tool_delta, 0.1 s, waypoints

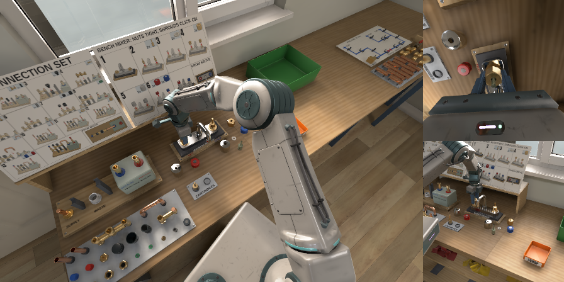R -121 710 459, 0 100 0, -44 0 90, 33. Base. Head 41 58. Camera 797, 0 85 53, 100 0 0

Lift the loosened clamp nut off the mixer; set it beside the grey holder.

R500500497500501437467 B500500500 E495499
